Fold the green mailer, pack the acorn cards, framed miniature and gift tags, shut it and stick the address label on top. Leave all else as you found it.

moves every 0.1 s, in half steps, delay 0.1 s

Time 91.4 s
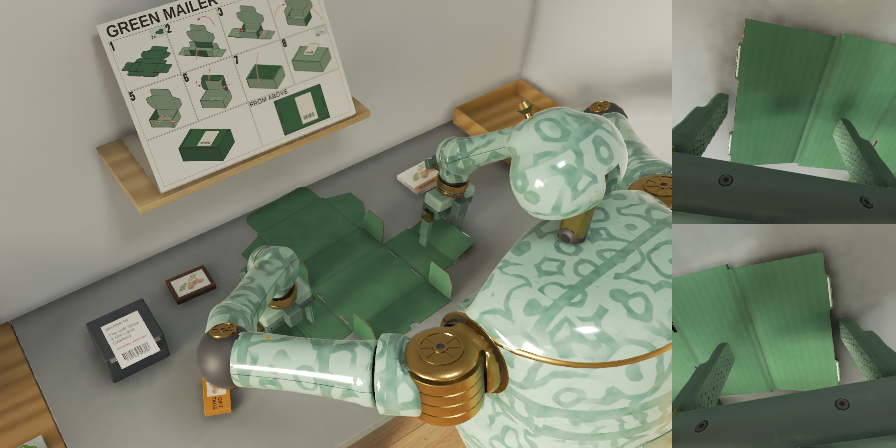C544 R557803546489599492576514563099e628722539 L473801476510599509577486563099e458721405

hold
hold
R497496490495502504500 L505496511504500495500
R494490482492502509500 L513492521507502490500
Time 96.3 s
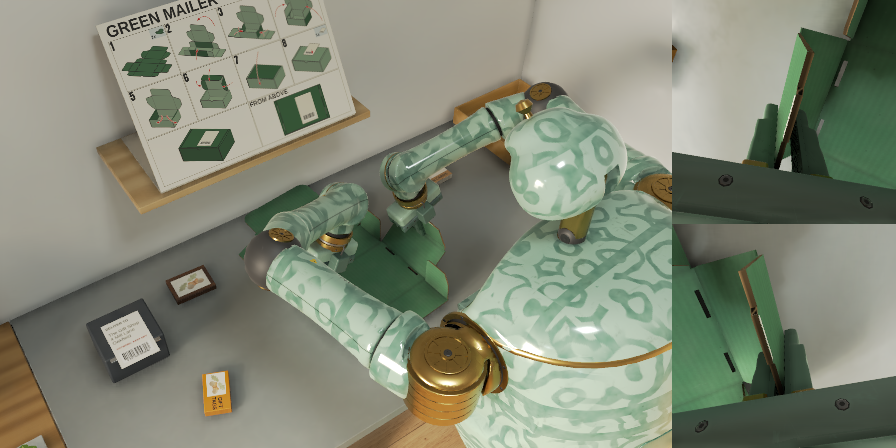C544 R545787534527594521573466559015e595705534 L486785488473594478573535558016e475706439

hold
R502484499493500508540 L499484498507500492540
R504454502482500523540 L498458497517500480540
R506438498472492530540 L494442499523506471540
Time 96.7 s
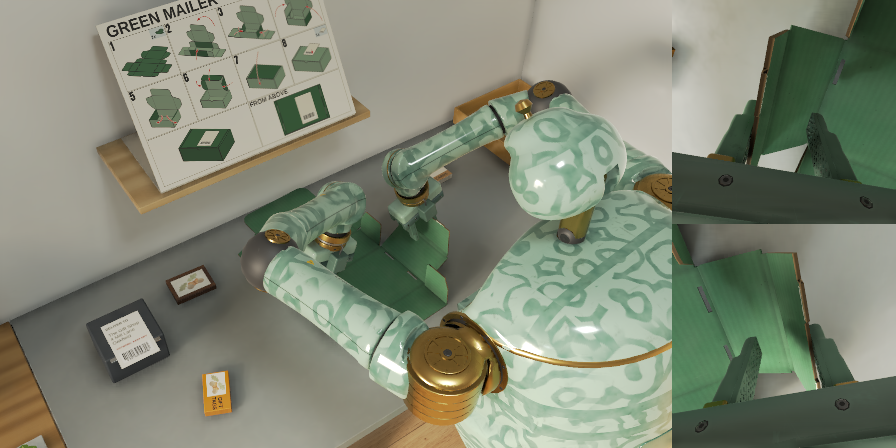C544 R545783535520597516575475561055e601704536 L485781488479596484575526560056e471704434

R509446488466478525535 L494448505520518470535
R509468478469460512539 L492466516512534479533
R508488470479444505500 L490486530506550491500
R508498464488434501504 L491496539502560499504
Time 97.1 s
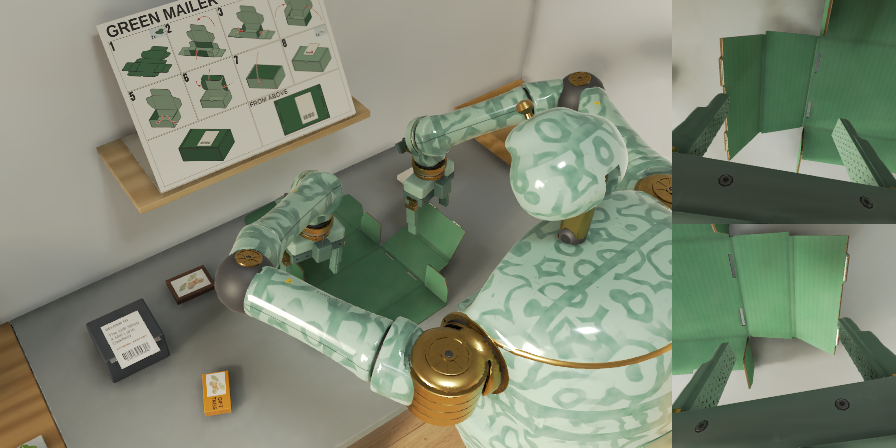C544 R547775531507600498558498582096e613704539 L484773491493600497590508542097e465704426

R509500461491432502500 L493500538500562503500
R508498460491432502503 L493500538498564504500
R509500461494432502500 L493500538500562503500
R509500461495430504500 L492500540501564502505
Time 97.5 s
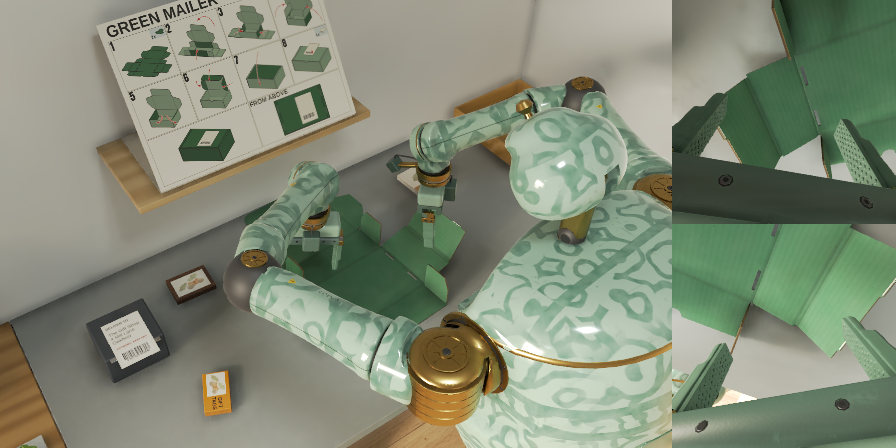C544 R548775523507600496511504599103e614708540 L482773500490600501600510498101e468708430

R509498461494432505500 L493500538500564500500
R508498460492432503505 L494498539498564501500
R509500461492432503500 L494500539501562502500
R509502461492432506500 L496502538501562502503
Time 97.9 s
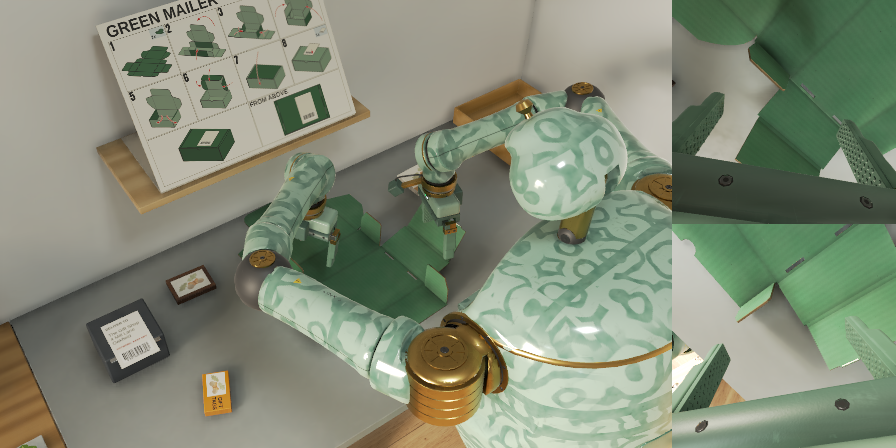C544 R550775514507600494461508592108e614711539 L480773508491599505588510453106e472713435

R509502461492434506500 L495506534500558500500
R508516470495448504500 L496518525500544500500
R504542485497474502500 L498542511500522500500
R501546494 L500542503
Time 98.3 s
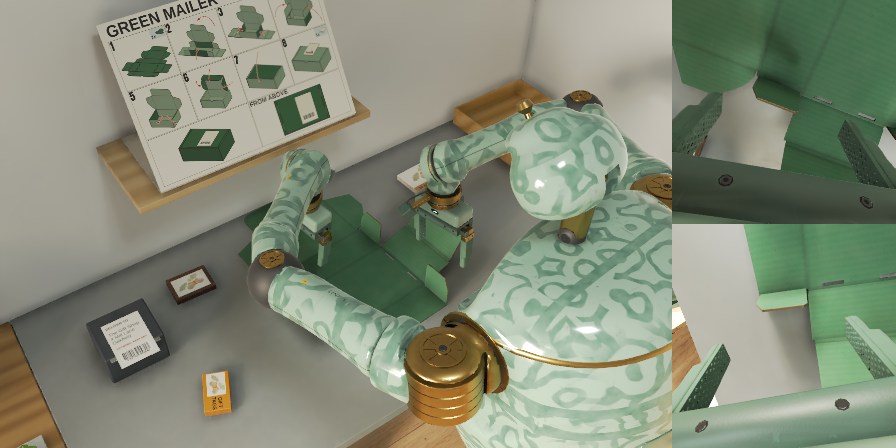C544 R551780508507599492431510571108e614717539 L479778514494600507569510428109e475718438

R500524500 L502522499
hold
L500498497
hold
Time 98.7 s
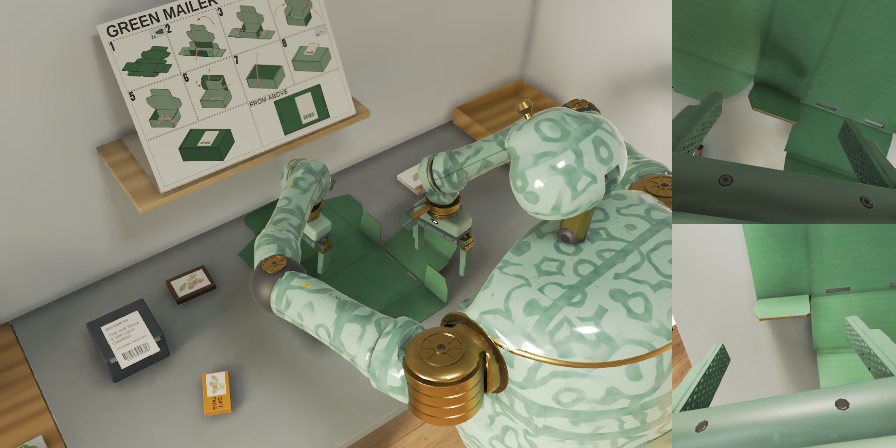C544 R551783508507599492431511571108e614719539 L479781514493599508569510428109e475720438

hold
R487528492500502500500 L495528494500502500500
R476556488500504500500 L491558487500504500500
R479570488 L491574487
R487566492500502500500 L494566492503502500500
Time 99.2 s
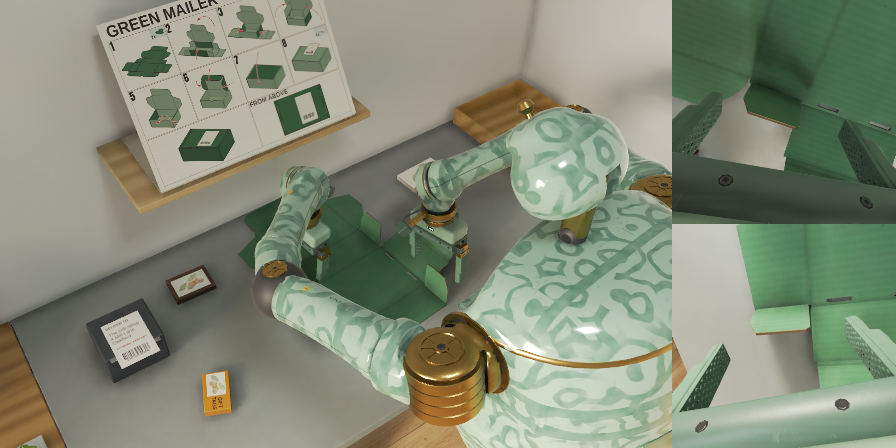C544 R548790507507599491432511573108e611725536 L478789512494600508568510427109e476725437

R496556495501502502500 L499554496
R499546498501502502493 L500544497500500500492
R496536505 L505536494
R494526509499500498496 L508526491502500503500
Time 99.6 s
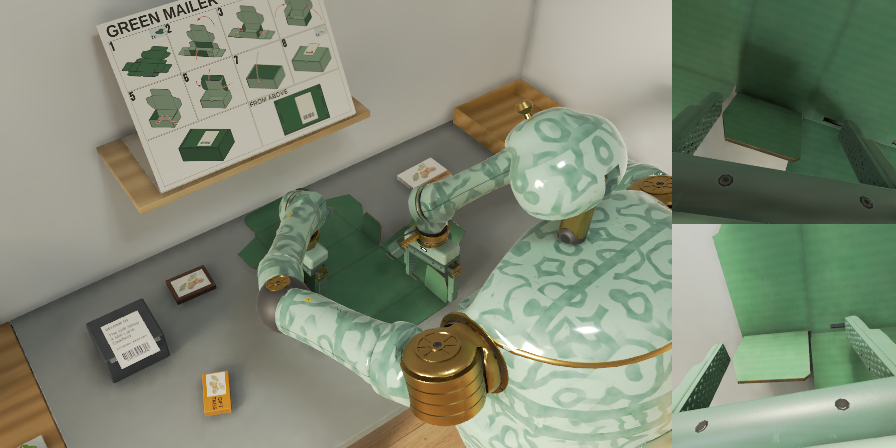C544 R547802506507599491433511573101e610732534 L478800512494599508567510427101e478731436

R496506508488500491500 L506508491513500511500
R496496508477500482500 L506500491523502518497e467496462
R494492509471500477500 L505496494528502522500
R494490509468500476496 L507494492532502524496
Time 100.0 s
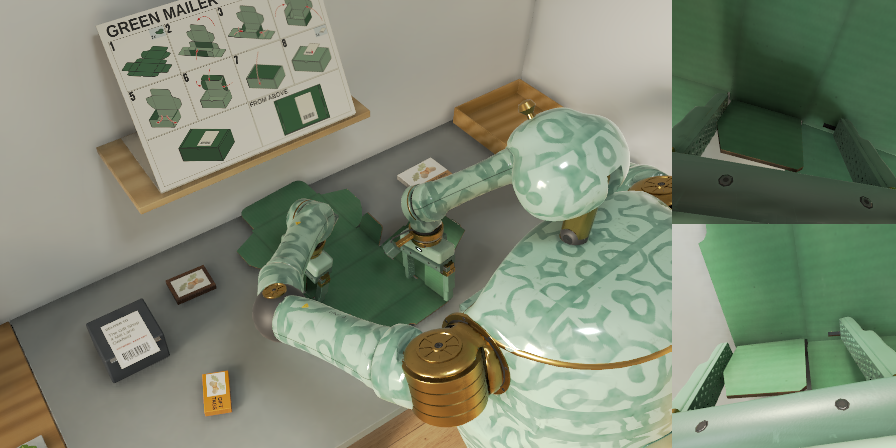C544 R546801508516596479435526571099e605731533 L479799510483596521565527429098e473730430

R493492510467500475500 L506494491532502524500
R493492510468500474495 L507496490532502524494
R494494512468500474500 L507498490532500524500
R494496512471500477500 L510496490529500523500
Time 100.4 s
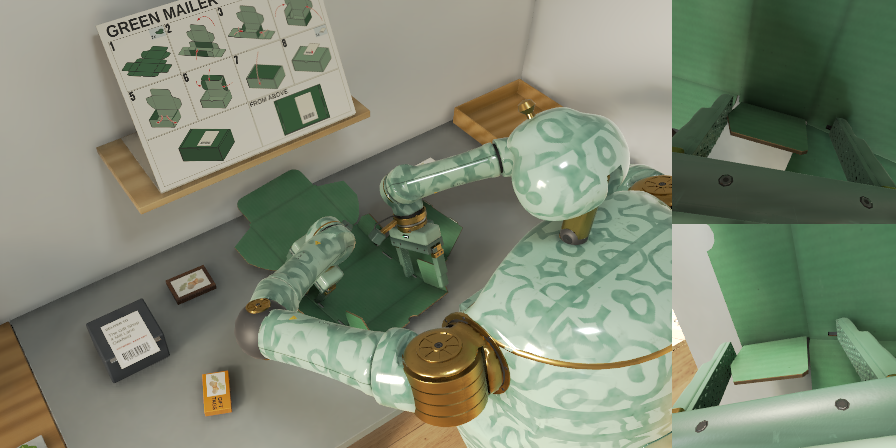C544 R544798510532585458442553562091e595730530 L480796508467585542559553439091e468731422

R496498508481500487500 L510502493518502514500
hold
R500506503
L503510498502500499500
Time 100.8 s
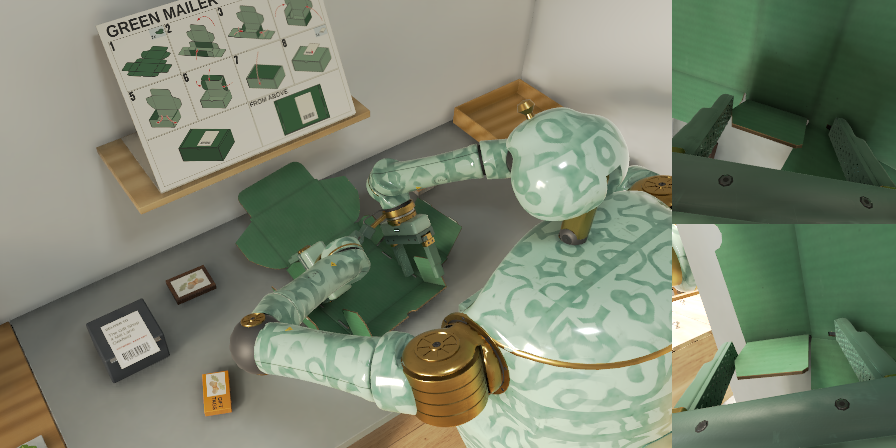C544 R544797510537579451445561557090e591730527 L480795507462579548554561443090e468733420

hold
hold
L489510495477500485511
L478508497453500470516
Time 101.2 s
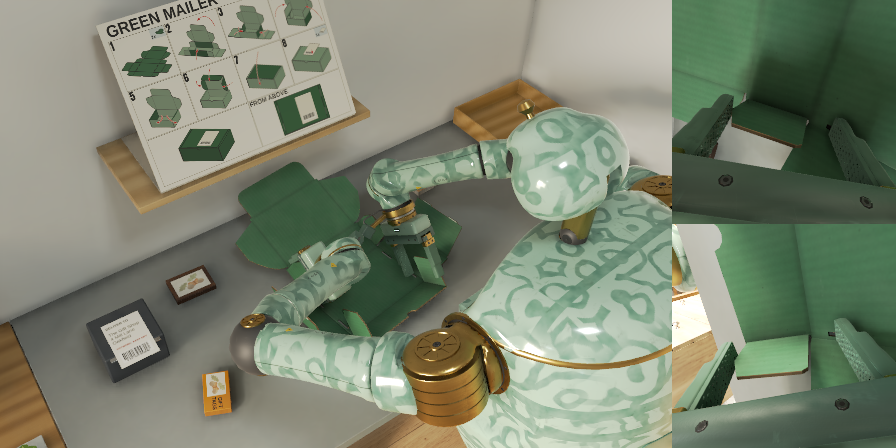C544 R544797510537579451445561557090e591730527 L480795507463580548555560442091e467731421

L484508509444500464500
L506498525450500465497
L558496529461500467500
L597500523470500472497
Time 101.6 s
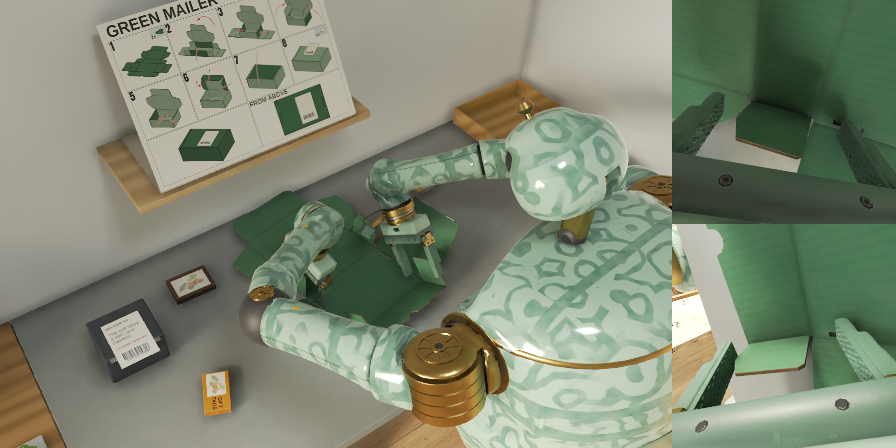C544 R544797511537579451445561557091e591730527 L480795510486598515565520427103e475726435

L612508504479500481500
L605516485486500488500e529504526
L585524470
L561528468
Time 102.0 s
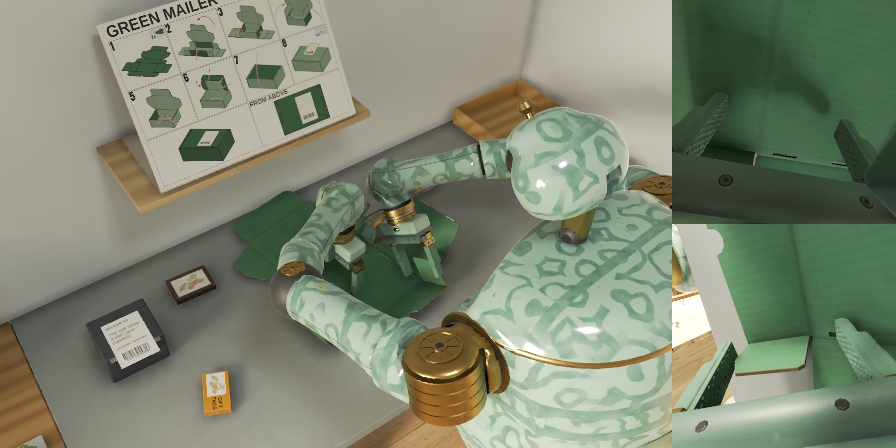C544 R544797511536579451445560557091e591730527 L504798509500600500566501425100e482728442

L533534478
L512536493
L502526499
L500518500
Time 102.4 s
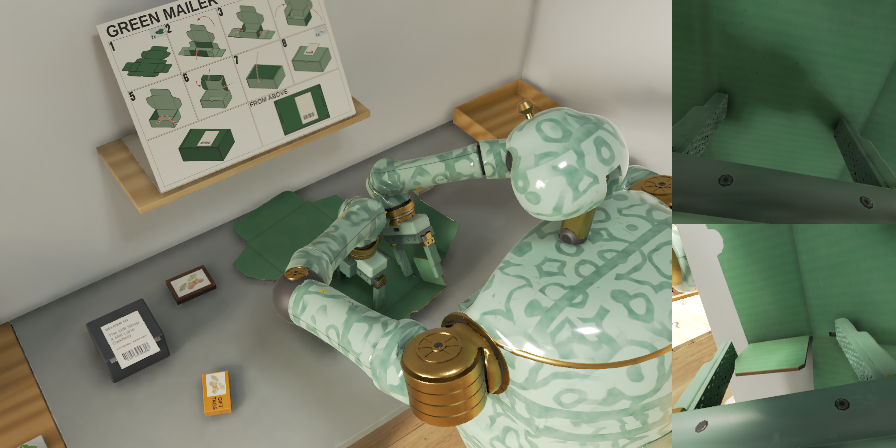C544 R544797511536580452445560557091e591730527 L509803506500600500566500425100e483731441

hold
hold
R494498509504494502500
R489488518512488506497
R482480523514486509500
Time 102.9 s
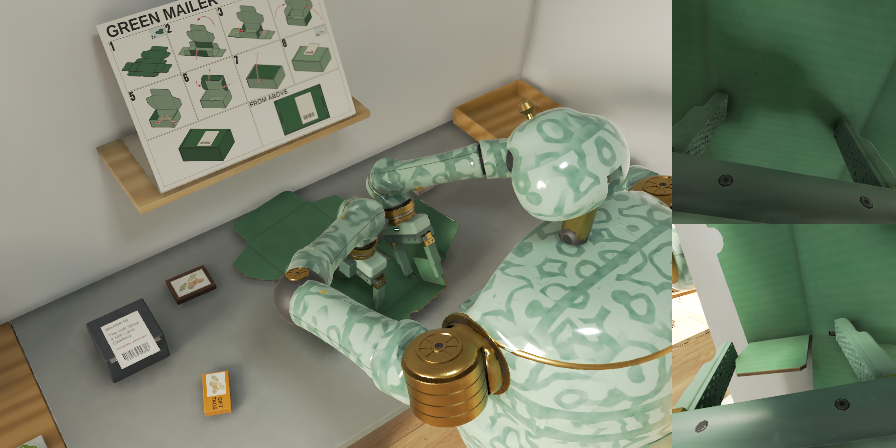C544 R543796512537582456441557557090e591729528 L509803506500600500567500425100e483731441

R482478526517488513492
R480478530523494518500
R479478533527500523500
R477482537529502526500
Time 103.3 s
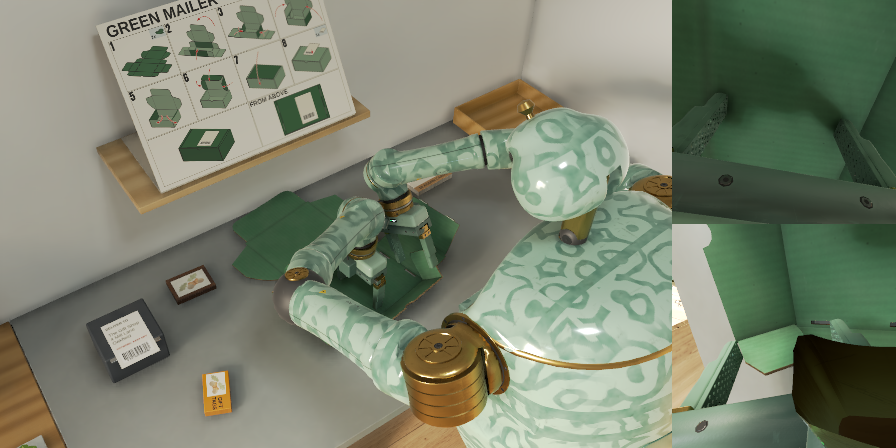C544 R539791517528591471433541562082e594725531 L509803506500600500567500425100e483731441

R474486536529504526500
R473490535529504526500
R474494532527504527500
R477498529526506525500
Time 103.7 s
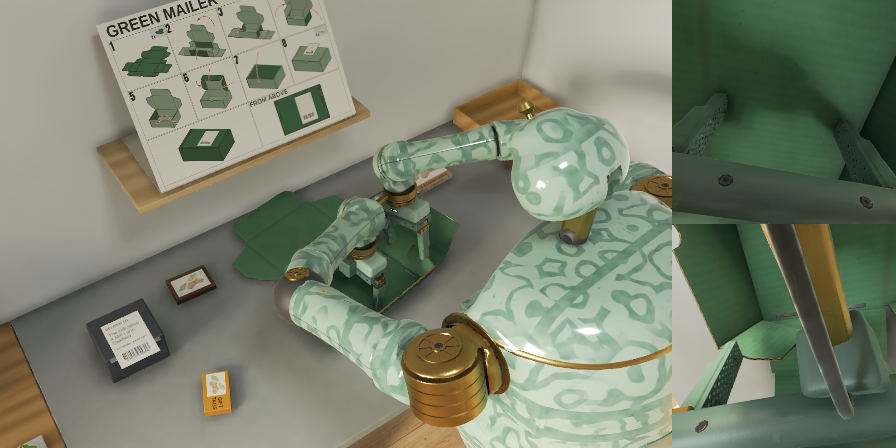C544 R534788523510599490429515569082e599723533 L509803506500600500567500425100e483731441

R480502527521506522500
R484508522512502513500
R487512517506500505500
R493512510
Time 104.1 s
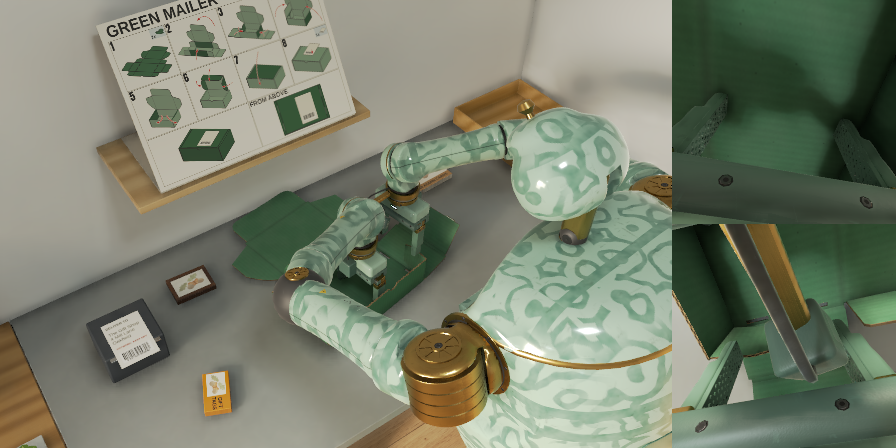C544 R530788527501600499430501572082e601723534 L509803506500600500567500425100e483731441

hold
R498508504
hold
hold
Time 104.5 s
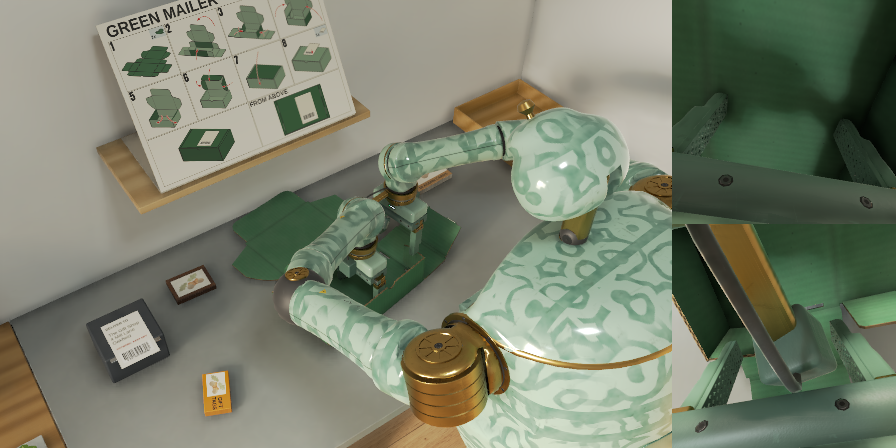C544 R530789528501600499430501572082e601723534 L509803506500600500567500425100e483731441

hold
L498486501
L498454501
L496416501501496502500
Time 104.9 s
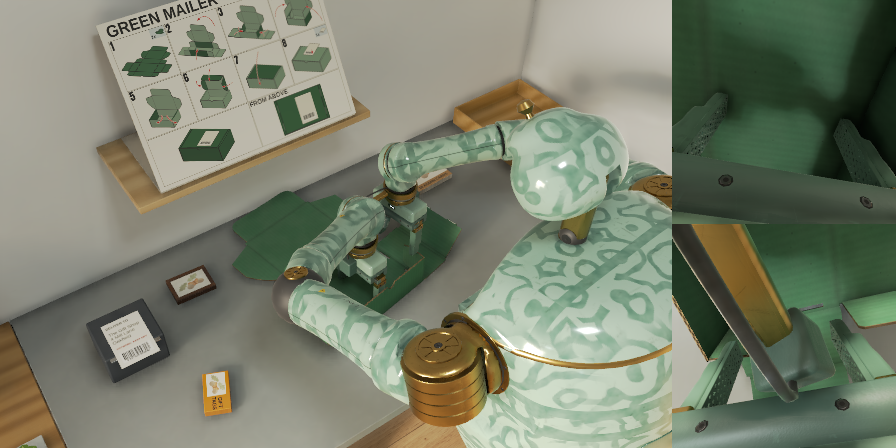C544 R530789528501600499430502572082e600723534 L509799506500600500567500425100e482728441

R501506502 L496402495500490500500
L495420489500472500500
L497448482500452500500
L498472477500440500500
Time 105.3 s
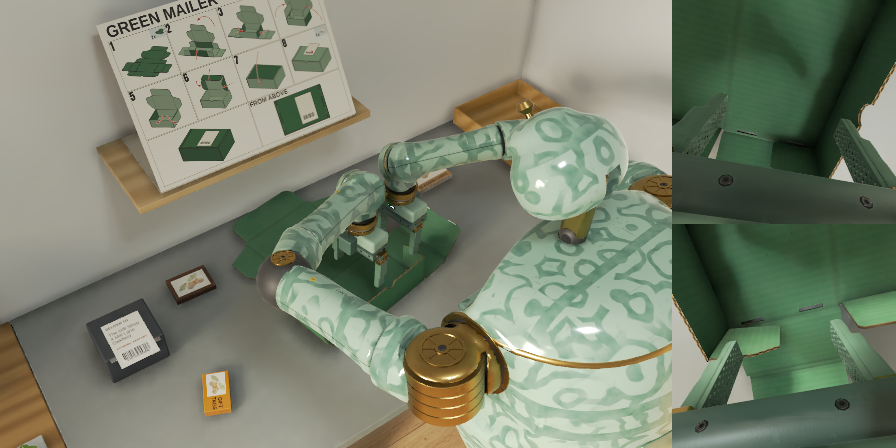C544 R530789528501600499430501572082e601723534 L508783504500600500580500440100e477717440

L501484474500438500500
L503490470500436500500
L508496464499438498500
L523508453500450497500e481482481
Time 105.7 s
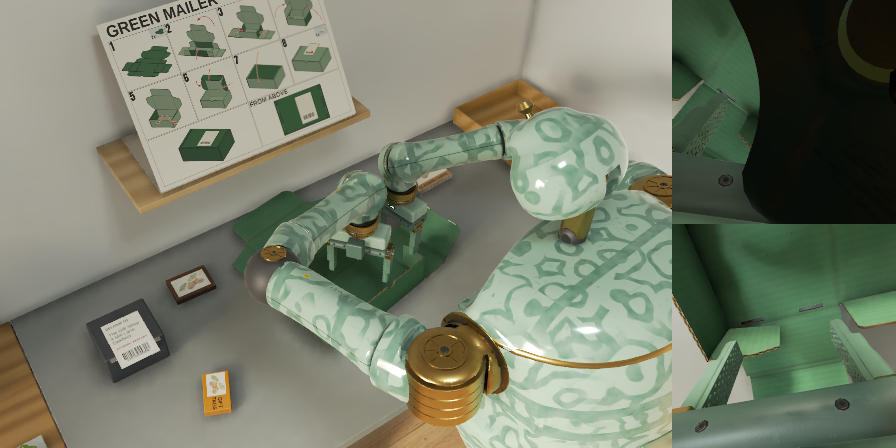C544 R530789528501600499430501572082e601723534 L509780497500600500598500482100e473712436

L537526446499466496500
L527558463
L507582490499496498500
L495584506
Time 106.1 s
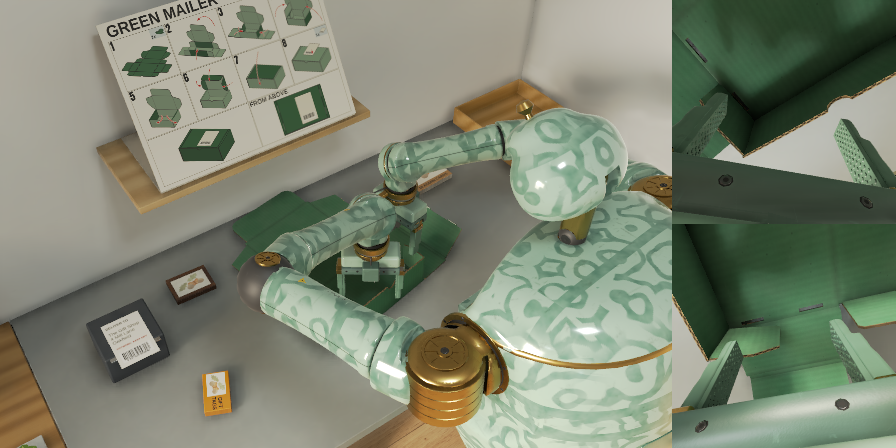C544 R530789528501600499430501572082e601724534 L514791490502600500600498498100e472717434

L490574510
L492558509
R500502503 L495542506
R494482512 L497524502
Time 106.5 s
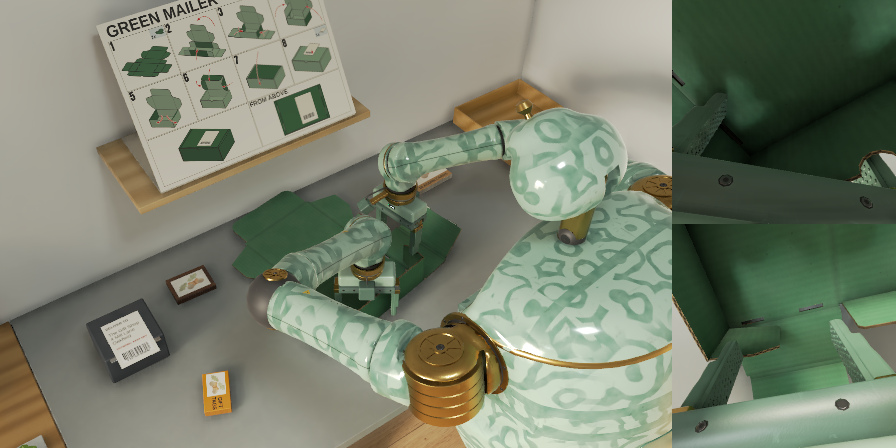C544 R530788528501600499430501572082e601723534 L512803492501600500600499498100e474725435

R485462526501502502503 L498516501
R460458547501502502500
R439470562501500502505
R426496572
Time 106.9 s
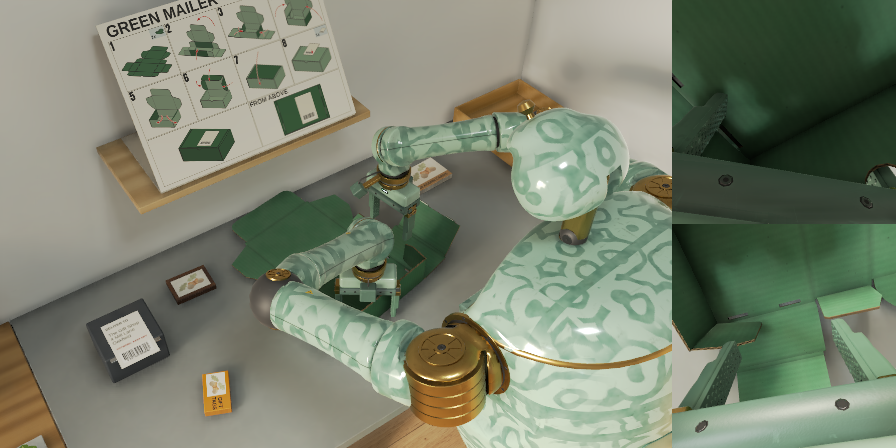C544 R521781538500600500431500572090e594720532 L512804492499600500600501498100e474725435

R430520571
R458550544
R495504506500500500500 L495502504499500498500 B500500500
hold
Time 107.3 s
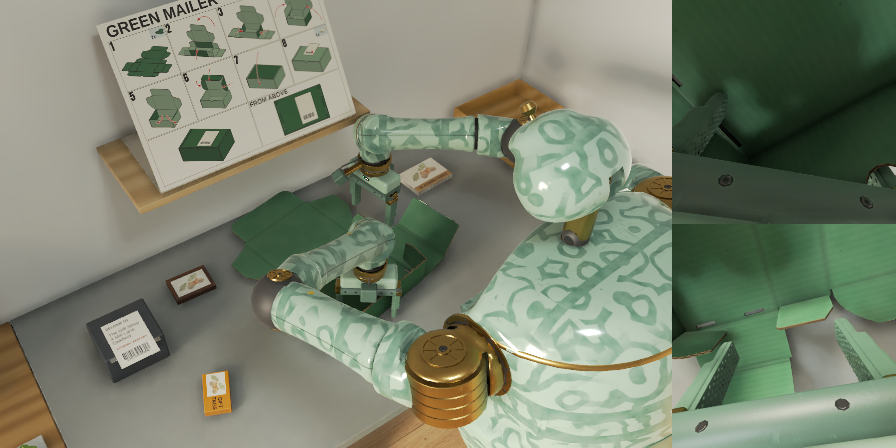C544 R517782542500600500431500572090e587721528 L512804492498600500600502498101e475725436

B500500500
R496504501499498498500
hold
R498502501500500500500
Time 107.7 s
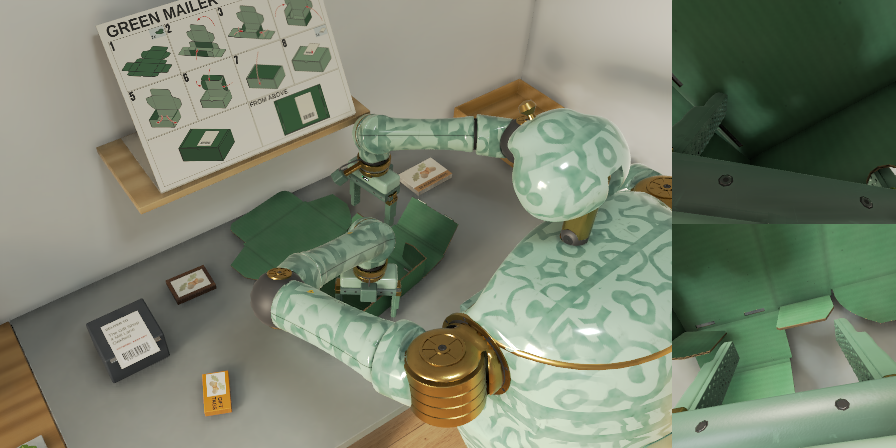C544 R517782542500600499430501572090e586721527 L512803492498600500600502498101e475725436

R502502496
R497502502
hold
R497500502500500500503 L498504501
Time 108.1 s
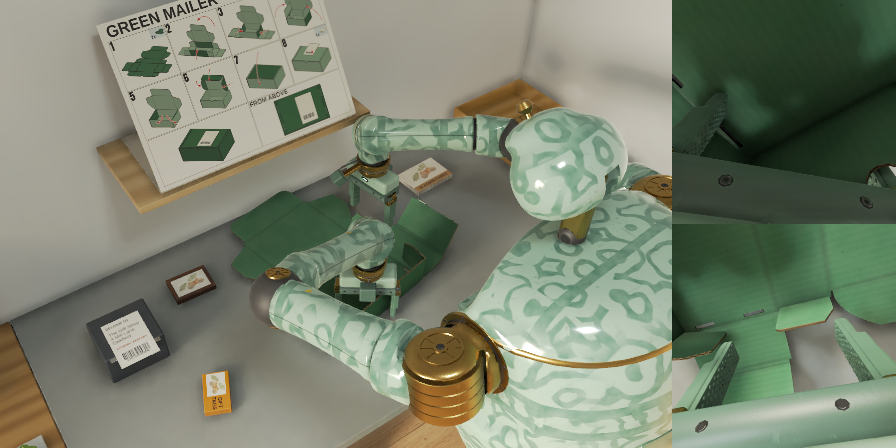C544 R516782542500600500430500572090e586721528 L512803492499600500600501498101e475725435

R495506506509498508500 L498512504499496496500
R491512512517496517505 L500520507500492493500
R485522516523496521500 L501522504
R477532522522498523500
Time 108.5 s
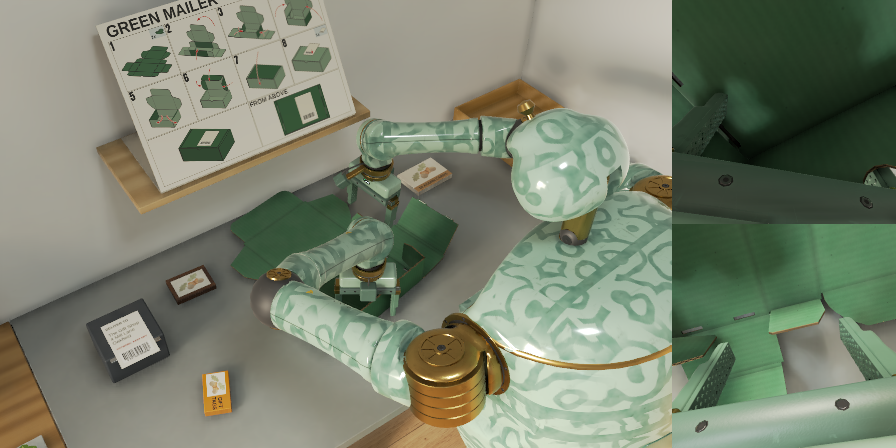C544 R515784544490599510429486569098e591723530 L512804492499600500600501501101e475725436

R480550517513500515500
R490566507
R497566502499500498500
R500556500495500496497
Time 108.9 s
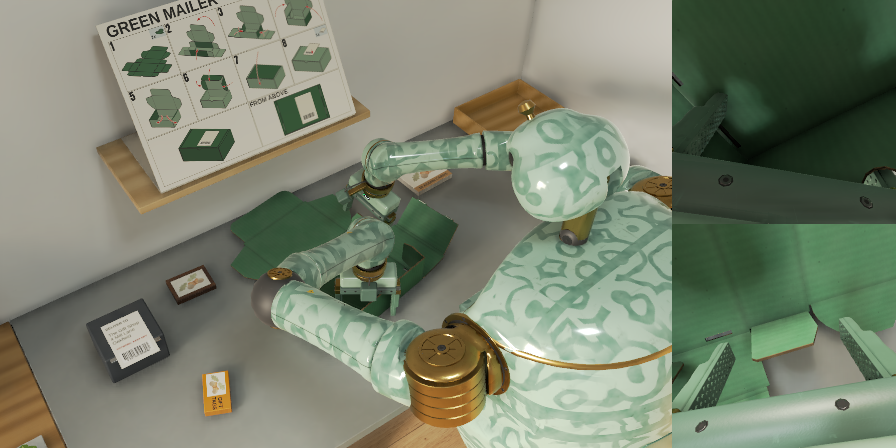C544 R513798546485598515430478568098e591730528 L512804492499600500600501501101e475725436

R501534502
hold
hold
hold
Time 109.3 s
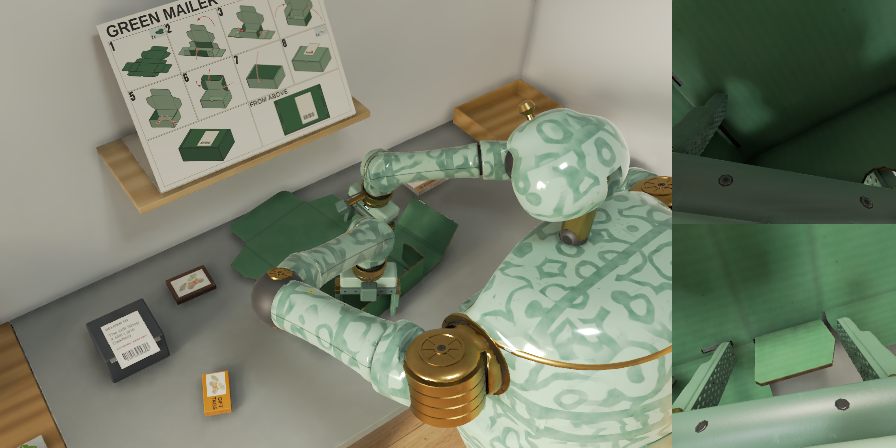C544 R513800546485598514430479569095e590732527 L512804492499600500600501501101e475725436

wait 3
R497502502
R496504505
hold
hold
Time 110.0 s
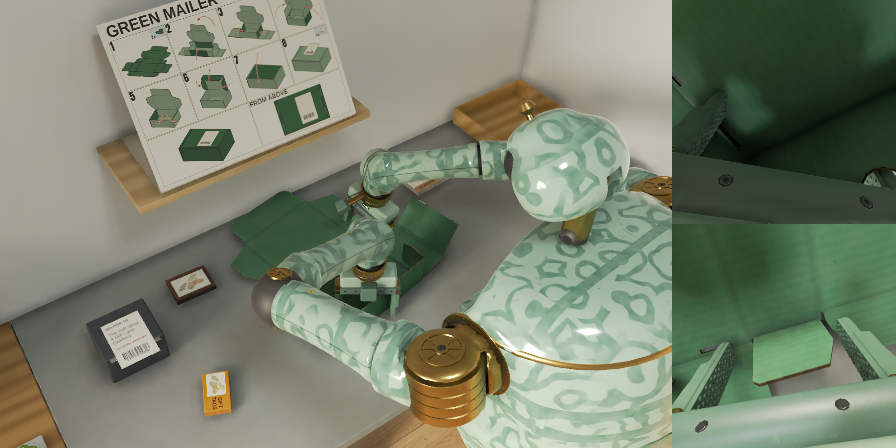C544 R513801546485598514430479569095e590732526 L512804492499600500600501501101e475725436

R498502504
hold
R498502501500500500495
R505496496498500497500
R511490492495500494496
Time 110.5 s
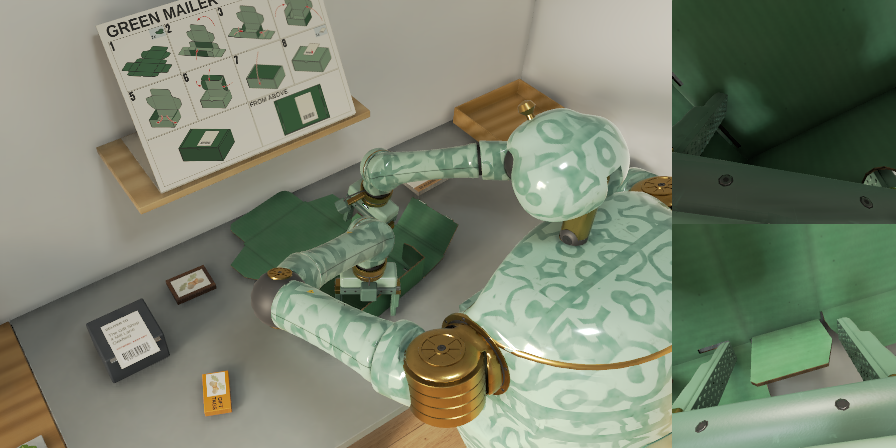C544 R513801546485598514430480569090e590732526 L512804492499600500600501501101e475725436

R517476485492500493500
R520464480491500492500
R525462474489498488500
R532466469487498485500
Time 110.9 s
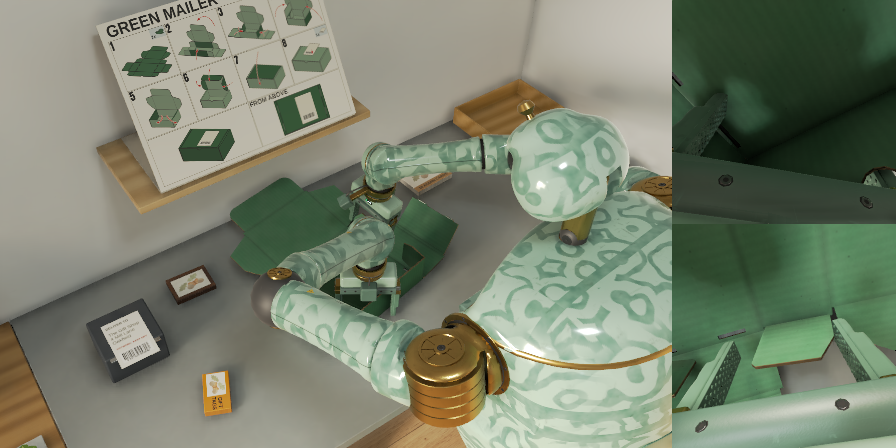C544 R517794543490599510429487569087e593728529 L512804492499600500600501501100e475725436

R536474464487500485500
R539482462488500487497
R540496460490500490500
R542508459492500493489e531494515
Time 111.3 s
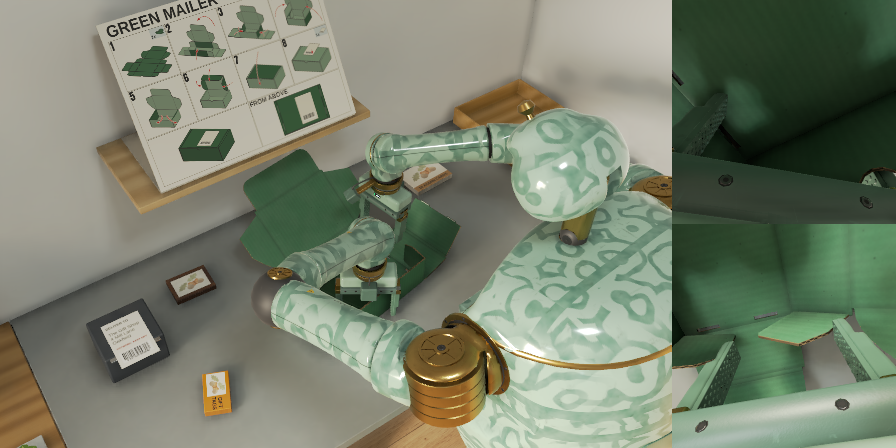C544 R524787536498600502429497570085e597724532 L512804492499600500600501501100e475725436

R534516468
R523520481495500496495
R512524489
R503526490496500495482
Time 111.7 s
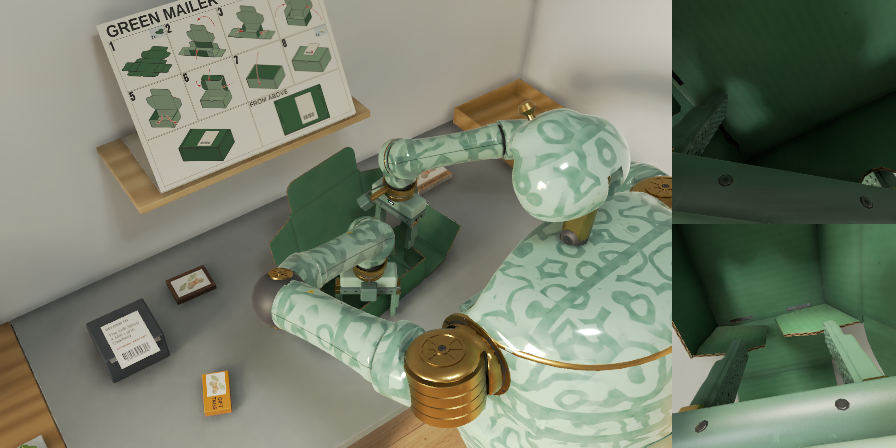C544 R530788530498600501429498570071e602724534 L512804492499600500600501501100e475725436

R493528488
R485522483
R487524482
hold
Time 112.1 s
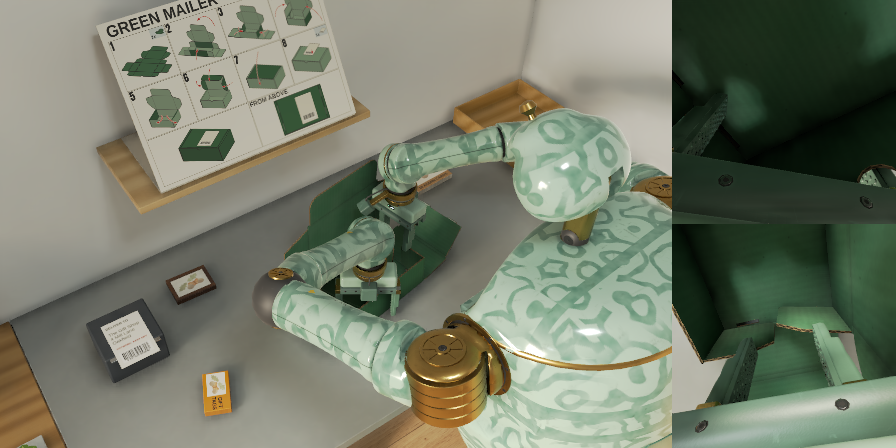C544 R528789527499600501429498570054e599724533 L512804492499600500600501501100e475725436

hold
L508494494
L515464489
L508424491
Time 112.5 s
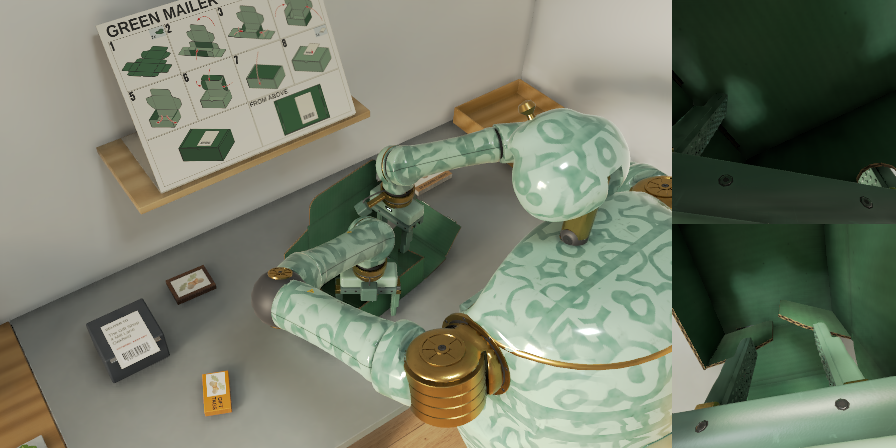C544 R528789527499600502429498571054e599724533 L513802491500600500600500501100e474723435

L495402494501496494492
L481406494500482497500
L471422491499464498481
L466448488499450498500
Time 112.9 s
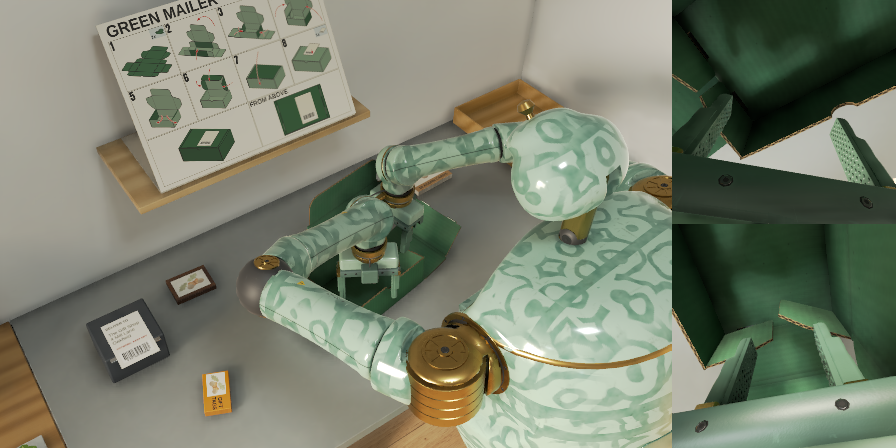C544 R528789527499600502429498571054e599724533 L512784489502600501599498510081e469710432

L463468487500440497484
L459482485500436497500
L453486483500438497474
L438486473504446495500
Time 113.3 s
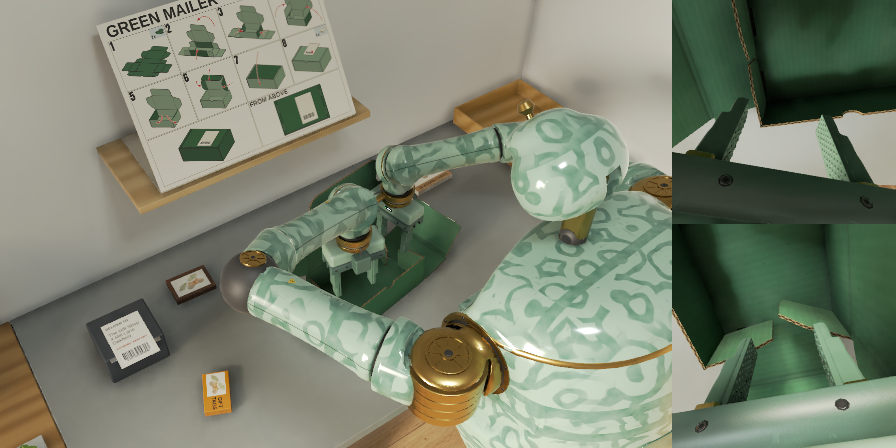C544 R528789527499600502429498571054e599724533 L504777486503600502586496551050e464704425

L421488464507458492478
L409492450513476483500
L407496441521492475494
L407504434528498470500
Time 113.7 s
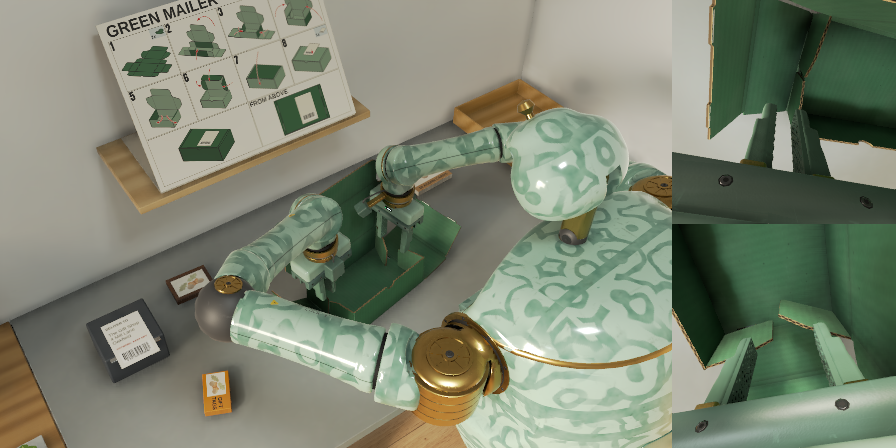C544 R528789527499600502429498571054e599724533 L487774478511599511569484571009e456706401

L413514435530500470500
L425534441531500468500
L438558449531502468511
L461578467527500475500
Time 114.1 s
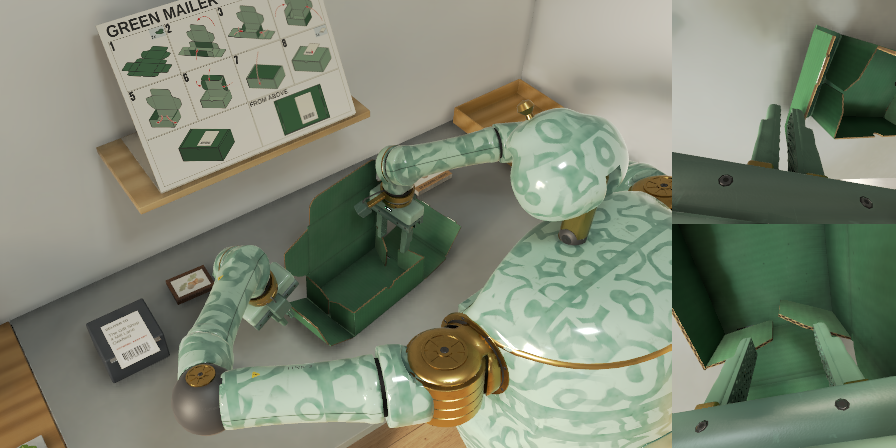C544 R528789527499600502429498571054e599724533 L470779465533588533561453564009e456715375

L487584489517500485520
L511572512508502494500
L525554524
L519530519
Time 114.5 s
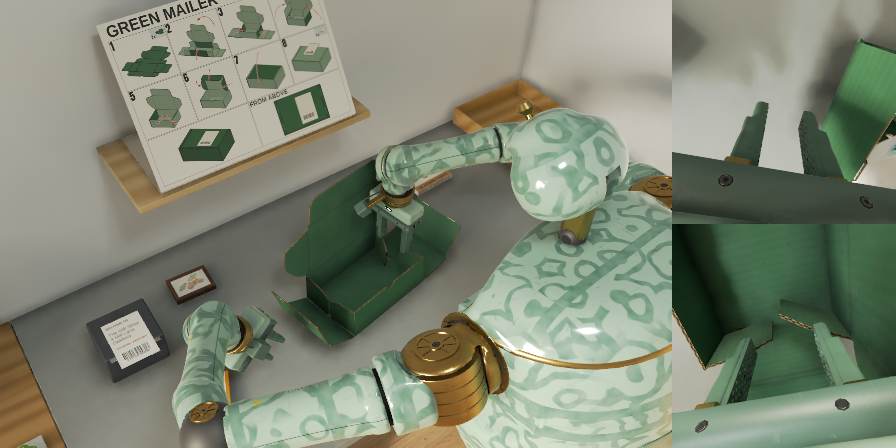C544 R528789527499600502429498571054e599724533 L469795465542580542556441557030e457723376

L507512510
hold
hold
L500500500
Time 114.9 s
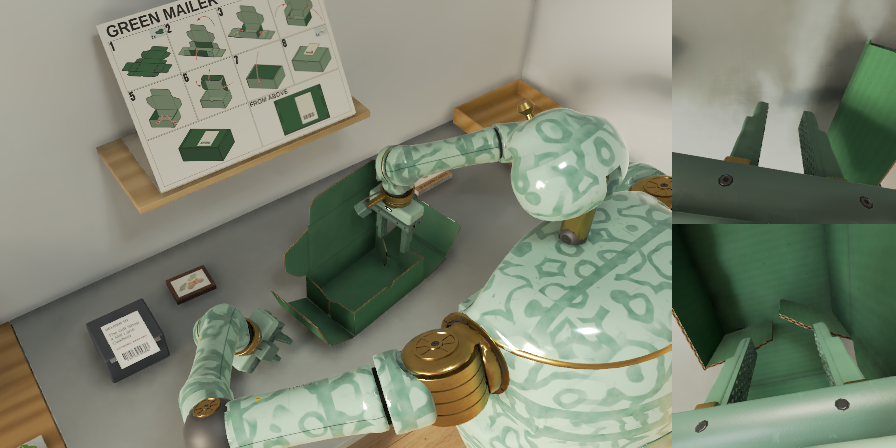C544 R528789527499600502429498571054e599724533 L470797466541581542557441558030e457724377

hold
hold
hold
L498502501
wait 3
L519504523500500500504e497498522
L539502543500500500508
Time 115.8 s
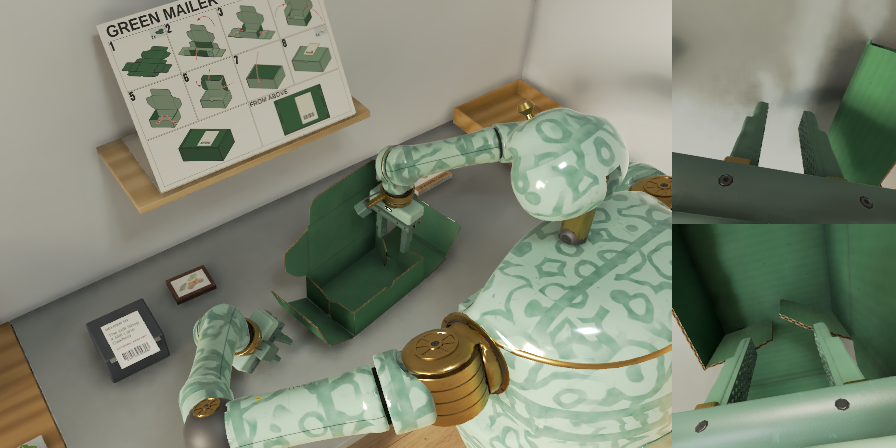C544 R528789527499600502429498571054e599724533 L472797467541581542556441558034e457724379

L540484545
L530466535500498500504
L526460533504498502500
L528466539506500505506
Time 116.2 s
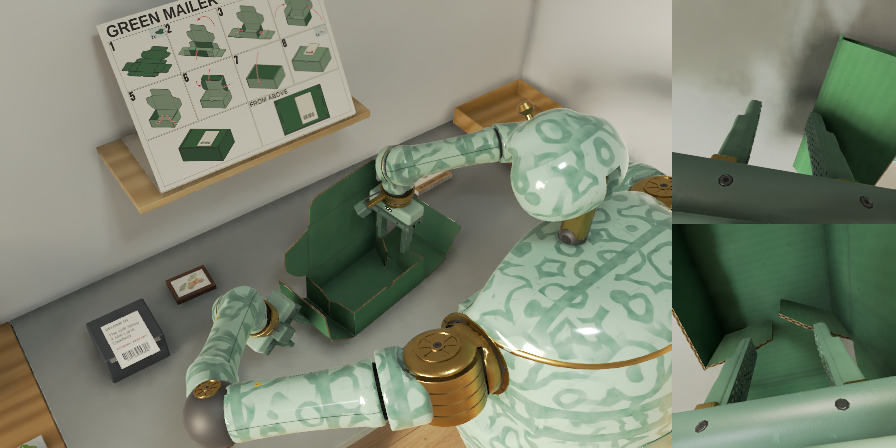C544 R528789527499600502429498571054e599724533 L479792475540581543557441557042e456722384

L529476543508500507500
L531484546509500508503
L531490549507500512500
L531492549505500516503
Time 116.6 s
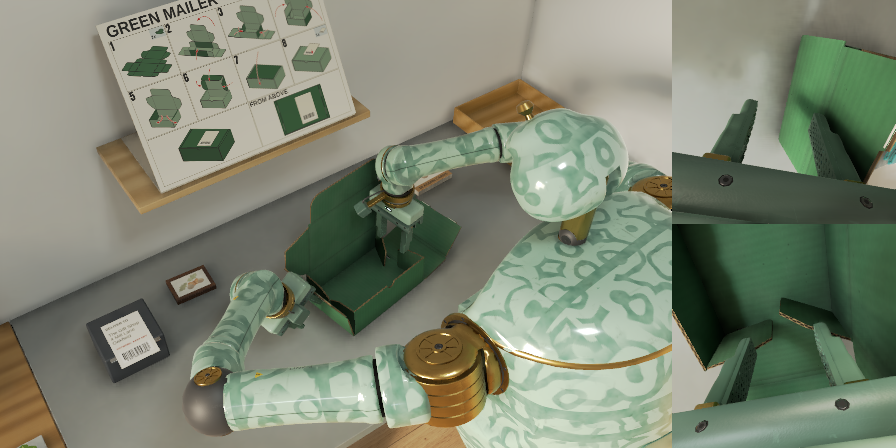C544 R528788528499600503429498571055e599724533 L485787484534581548561443554051e456721389

L531494546503498520500
L531498546498498524505e504482564
L531506549495496526500
L526508545494494529500
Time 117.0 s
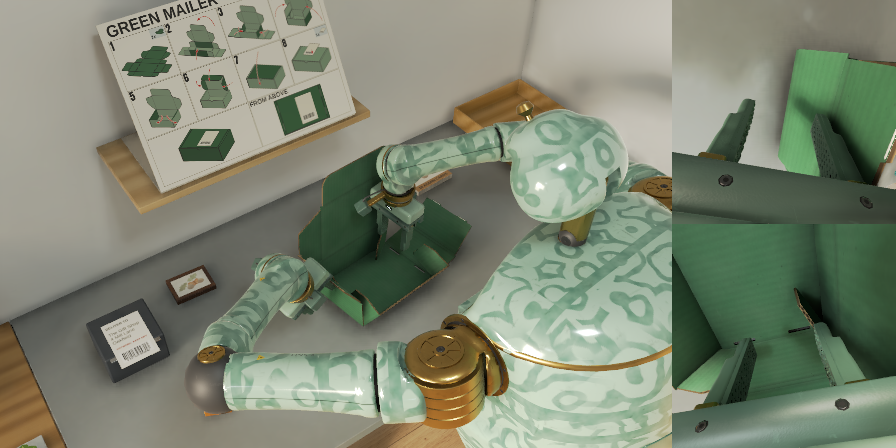C544 R528788529499600505431496572055e600724534 L490786490523584548568451555052e456718397

L524516539489492533500
L517514537486490538503
L509510518483488537500
L506506508484488536494
